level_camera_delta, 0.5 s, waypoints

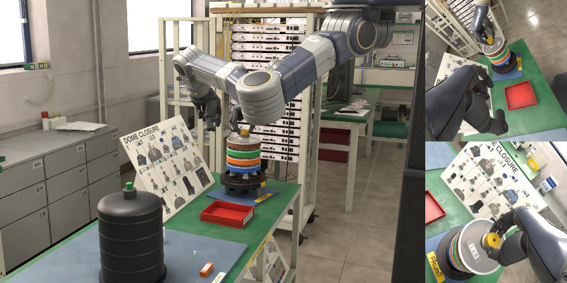R 115 364 1592, 1 100 1, -100 1 6, 23, tips 15 28 124, 24 66 125, 5 65 125, -10 41 57, -22 41 52. L 10 296 1289, 14 99 -3, -22 0 -98, 29, tips 16 -16 107, 16 -78 107, 6 -44 74, -10 -40 66, -22 -39 60. Base. Camera 611, 0 25 97, 100 0 0

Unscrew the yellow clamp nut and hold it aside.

R500500500499440500485t501517495i499493499m500493498r500501499l500501499 L499500499500500500499t500500499i500500500m500500500r500500500l500500500 B500500500
